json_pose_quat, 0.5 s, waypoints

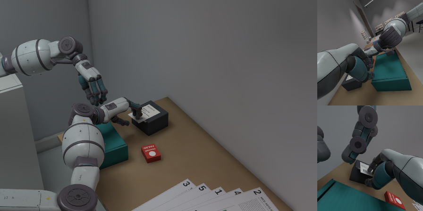R 939 7 84, 57 7 -82, 82 -7 57, 28, tips 22 34 154, 30 83 154, 6 83 154. L 835 108 151, -2 -41 -91, -24 89 -39, 15, tips 22 -40 153, 30 -75 155, 6 -76 154. Base. Camera 242 -1318 1235, 43 68 -59, 85 -53 0
{"right": {"position": [0.939, 0.007, 0.084], "rotation": [0.182, 0.691, 0.657, 0.242], "gripper": 0.028, "thumb": [0.022, 0.034, 0.154], "index": [0.030, 0.083, 0.154], "middle": [0.006, 0.083, 0.154]}, "left": {"position": [0.835, 0.108, 0.151], "rotation": [0.034, 0.118, -0.971, 0.204], "gripper": 0.015, "thumb": [0.022, -0.040, 0.153], "index": [0.030, -0.075, 0.155], "middle": [0.006, -0.076, 0.154]}, "base": [0.000, 0.000, 0.000]}

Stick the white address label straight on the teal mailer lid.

{"right": {"position": [0.963, 0.010, 0.084], "gripper": 0.009, "thumb": [0.022, 0.049, 0.150], "index": [0.030, 0.072, 0.152], "middle": [0.006, 0.077, 0.153]}, "left": {"position": [0.835, 0.109, 0.150], "middle": [0.005, -0.076, 0.154]}}
